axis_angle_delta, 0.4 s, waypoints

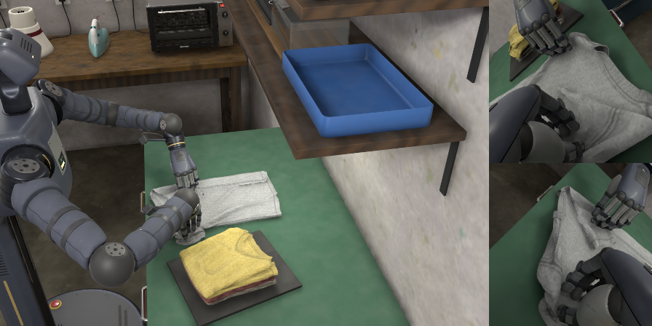R 442 -135 820, 1 -1 -100, 6 100 -1, 15, tips 15 33 125, 21 65 127, 4 61 125, -13 61 122, -28 63 109. L 457 87 818, 1 -6 -100, -17 98 -6, 12, tips 17 -35 124, 21 -61 125, 4 -62 125, -13 -62 122, -27 -64 109. Base. Camera 387 -1309 1856, 17 81 -56, 98 -22 -2

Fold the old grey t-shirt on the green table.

right position: 0.1 -3.2 -0.2; rotation: -0.86 0.51 -0.02 0.3; gripper: 1.1; thumb: 0.0 -0.2 0.0; index: -0.1 -1.2 -0.3; middle: 0.0 0.0 0.0; ring: 0.0 0.2 0.0
left position: 0.0 0.1 -0.2; rotation: 0.83 -0.49 -0.27 0.7; gripper: 1.7; thumb: -0.2 0.6 0.1; index: 0.0 0.0 0.0; middle: -0.1 0.1 0.0; ring: 0.0 0.0 0.0; little: 0.0 0.1 0.0
base: 0.0 0.0 0.0
